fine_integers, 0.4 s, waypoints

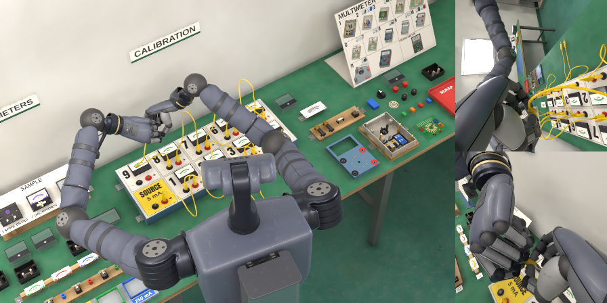R 594 98 288, -40 40 -82, 71 71 0, 0, tips 18 36 106, 19 56 107, 6 45 62, -10 43 56, -22 42 51. L 591 98 302, 44 -55 -71, 75 66 -4, 1, tips 18 -34 106, 19 -57 108, 7 -44 65, -9 -41 58, -22 -40 52. Base. Camera -811 283 1894, 60 -18 -78, -36 -93 -6
59406,9836,28834,-9829,-23696,-3060,0,1807,3603,10570,1874,5579,10683,649,4470,6236,-1032,4295,5598,-2196,4164,5061,59061,9786,30157,9800,21971,-4528,106,1773,-3425,10637,1885,-5703,10818,650,-4359,6475,-950,-4122,5755,-2161,-4020,5189,0,0,0

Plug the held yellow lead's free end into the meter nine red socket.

59405,9832,28878,-9829,-23695,-3052,0,2029,5363,9709,2395,3660,8889,649,4470,6235,-1032,4295,5598,-2196,4164,5061,59075,9768,30122,9800,21968,-4526,845,1762,-2943,10648,1785,-6301,10825,651,-4356,6701,-951,-4125,5912,-2110,-3974,5344,-1,0,1
